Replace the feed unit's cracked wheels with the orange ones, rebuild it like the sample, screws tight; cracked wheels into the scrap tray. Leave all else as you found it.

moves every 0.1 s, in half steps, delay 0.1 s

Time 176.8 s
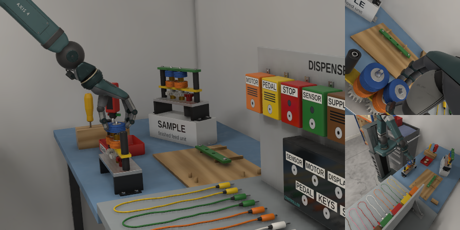C511 R453581632500600500594500534042t515518625i522575626m504576625e368467597

Rt500499500i500501500m500501500
R500500500t500497500i500503500m500503500
Rt500496500i500505500m500505500
Rt500495500i500506500m500506500
Ri500504500m500503500
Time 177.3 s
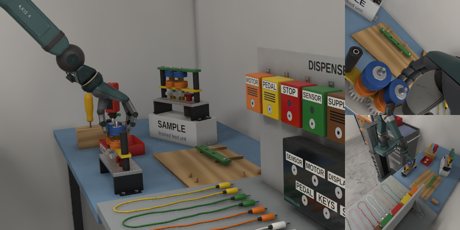C511 R453581632500600500594500534050t515514625i522579626m504580626e368467597

Rt500498500i500501500
Rm500499500
hold
Rt500501500
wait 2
R500484500
R500466500t500505500i499495500m500495500
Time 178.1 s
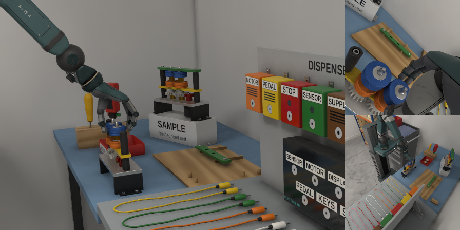C511 R453579632500600500594500534054t515512625i522581626m504581626e367467596

R503444502
R512436508500498500500t500501500i500499500m500499500
R531454521t500505499i500497499m500498499
R555480537502498501500t500501500i500499500m500499500
R573502552502498501500t500501500i500499500
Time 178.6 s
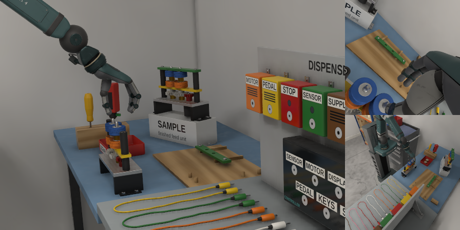C511 R459568636500600500593500535044t515518624i521576625m504577625e366466596

R582514558
R582526558503498499500
R582536558
R578544556503498499500
R578548553
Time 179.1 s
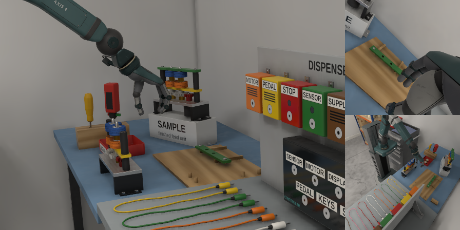C511 R483577653498600502593501537044t515517625i521577626m504576626e388475607

R576550552
R575552553503500499500
R577552554
R577552554503500499500
R576550552
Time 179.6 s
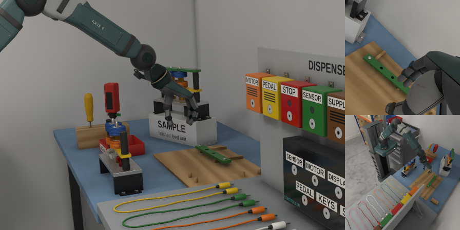C511 R502589665497600503593501538044t515517625i521577626m504576626e408492617

R576550552504500498500
R573550549
R565550544
R543546529
R522538515
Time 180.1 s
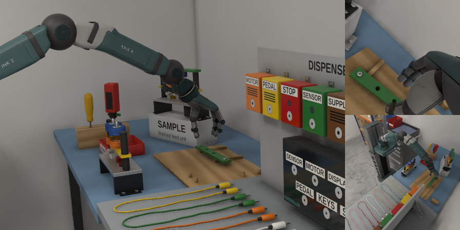C511 R520603677498600504593501538044t515517625i521577626m504576626e422515625

R507520504
R502506501
hold
R500500500
R500502500
R500512500
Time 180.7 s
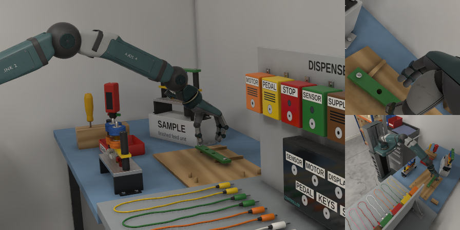C511 R520605678498600505593500538044t515517625i521577626m504576626e423518625

R500522500
R500534500
R498540499t500504500i500496500m500496500
R500534500t500505499i500496499m500498499
R500524500t500503500i500497500m500497500
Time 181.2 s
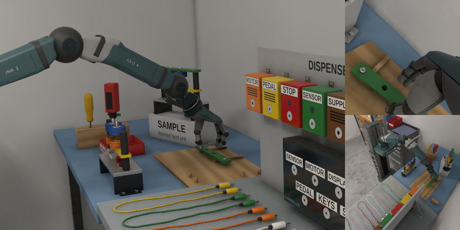C511 R520613678498600505593500538039t515520624i521574625m504574625e424522626

R500512500t500506499i500496499m500498499
Rt500499500i500501500m500501500
Rt500499500i500501500m500499500
R500500500t500503500i500496500m500496500
Rt500504500i500496500m500496500
